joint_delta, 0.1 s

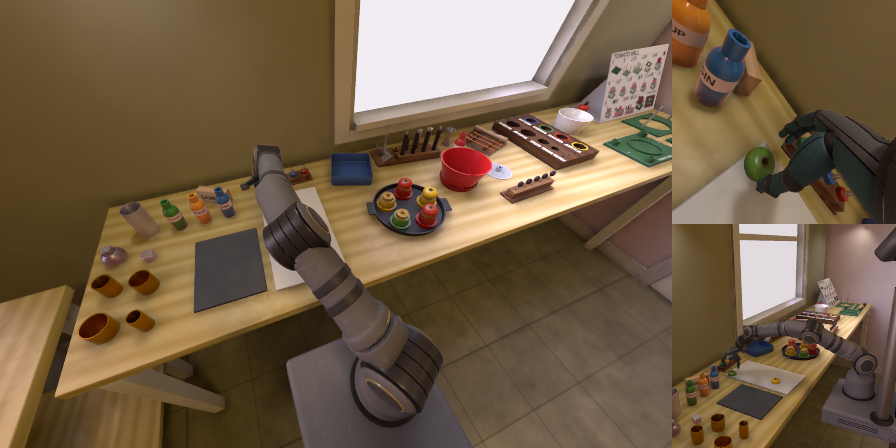R joints -31 54 -39 60 46 40 -24, 675 131 59, 0 0 -100, 98 21 0, 58, tips 12 4 105, 20 75 105, 6 75 106. Torso joints 494. Base. Camera 13 131 613, 61 -24 -76, -36 -93 0

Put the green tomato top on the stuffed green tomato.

R502505511514507480488501t500500500i500500500m500500500 B500500500
